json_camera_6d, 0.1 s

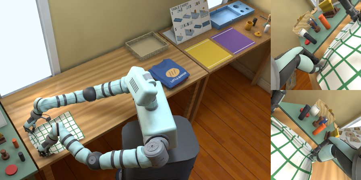R -617 249 1729, -8 69 72, -82 37 -44, 0, tips 12 31 105, 17 43 105, 3 41 106. L -509 360 1643, -5 68 73, 83 -38 41, 1, tips 13 -30 105, 18 -43 106, 4 -43 106. Base. Camera 1491, 6 -68 -73
{"right": {"position": [-0.617, 0.249, 1.729], "rotation": [0.571, 0.625, -0.532, -0.817, 0.372, -0.440], "gripper": 0.000, "thumb": [0.012, 0.031, 0.105], "index": [0.017, 0.043, 0.105], "middle": [0.003, 0.041, 0.106]}, "left": {"position": [-0.509, 0.360, 1.643], "rotation": [-0.558, -0.629, 0.542, 0.828, -0.379, 0.413], "gripper": 0.001, "thumb": [0.013, -0.030, 0.105], "index": [0.018, -0.043, 0.106], "middle": [0.004, -0.043, 0.106]}, "base": [0.000, 0.000, 0.000]}

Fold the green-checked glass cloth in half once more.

{"right": {"position": [-0.615, 0.244, 1.725], "rotation": [0.571, 0.625, -0.532, -0.818, 0.375, -0.437], "gripper": 0.000, "thumb": [0.014, 0.050, 0.099], "index": [0.016, 0.032, 0.101], "middle": [0.004, 0.035, 0.103]}, "left": {"position": [-0.508, 0.354, 1.637], "rotation": [-0.558, -0.629, 0.542, 0.828, -0.379, 0.413], "gripper": 0.000, "thumb": [0.014, -0.045, 0.099], "index": [0.017, -0.033, 0.102], "middle": [0.004, -0.038, 0.103]}, "base": [0.000, 0.000, 0.000]}
